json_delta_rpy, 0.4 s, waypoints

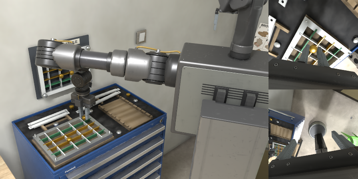R 488 12 498, 0 0 -100, 0 -100 0, 110. L 219 624 73, -1 0 -100, -20 -98 0, 24. Base. Camera -797 114 850, 85 22 -49, 26 -96 3

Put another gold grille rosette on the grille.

{"right": {"position": {"x": 0.4, "y": -0.3, "z": -0.5}}, "left": {"position": {"x": -53.9, "y": 16.1, "z": -16.3}, "rotation": {"roll": 0.0, "pitch": 0.0, "yaw": 0.5}, "grip": 0.00}}
